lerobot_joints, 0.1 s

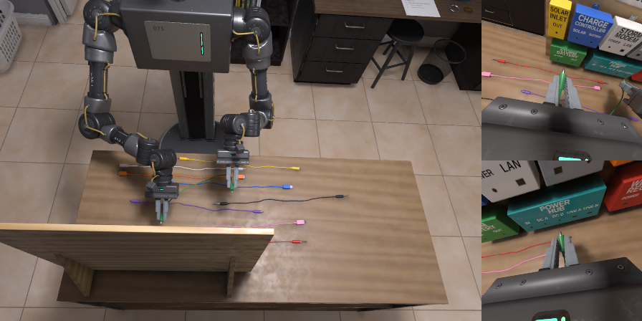R joints 44 12 -67 92 13 -78 55, 656 -47 119, 78 -2 -63, -2 -100 0, 12. L joints 18 10 -13 129 -34 -90 51, 564 199 215, 82 1 -57, 1 -100 0, 12. Torso joints 788. Base. Camera 1009 163 1261, -46 6 -89, -1 100 7
{"right_j1.pos": 43.8, "right_j2.pos": 11.7, "right_j3.pos": -66.6, "right_j4.pos": 91.5, "right_j5.pos": 13.1, "right_j6.pos": -78.3, "right_j7.pos": 54.8, "right_grip.pos": 11, "left_j1.pos": 17.9, "left_j2.pos": 10.5, "left_j3.pos": -12.7, "left_j4.pos": 128.8, "left_j5.pos": -33.9, "left_j6.pos": -90.3, "left_j7.pos": 50.7, "left_grip.pos": 11, "t1.pos": 788.1, "forward.pos": 0.0, "left.pos": 0.0, "turn_left.pos": 0.0}

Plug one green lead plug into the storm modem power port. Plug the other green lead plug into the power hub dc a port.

{"right_j1.pos": 41.1, "right_j2.pos": 2.2, "right_j3.pos": -53.9, "right_j4.pos": 78.0, "right_j5.pos": 4.4, "right_j6.pos": -74.3, "right_j7.pos": 49.7, "right_grip.pos": 0, "left_j1.pos": 16.5, "left_j2.pos": 10.4, "left_j3.pos": -11.1, "left_j4.pos": 129.4, "left_j5.pos": -32.9, "left_j6.pos": -89.4, "left_j7.pos": 48.4, "left_grip.pos": 0, "t1.pos": 788.2, "forward.pos": 0.0, "left.pos": 0.0, "turn_left.pos": 0.0}
